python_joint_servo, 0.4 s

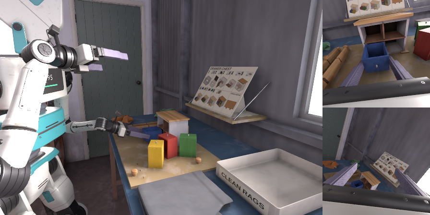R joints 50 28 -18 139 -113 67 1, 400 8 460, 45 89 -7, 86 -42 28, 128. L joints -17 16 -14 124 -44 -55 -123, 479 317 55, 86 38 -34, 41 -91 -1, 80. Torso joints 364. Base. Camera 632 -706 448, -6 97 -22, 100 6 0
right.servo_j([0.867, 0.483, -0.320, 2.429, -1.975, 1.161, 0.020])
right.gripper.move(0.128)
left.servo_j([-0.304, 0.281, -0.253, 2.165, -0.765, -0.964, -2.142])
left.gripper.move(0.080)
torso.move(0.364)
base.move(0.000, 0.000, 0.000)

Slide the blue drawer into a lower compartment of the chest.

left.servo_j([-0.295, 0.285, -0.248, 2.156, -0.757, -0.960, -2.142])
left.gripper.move(0.071)
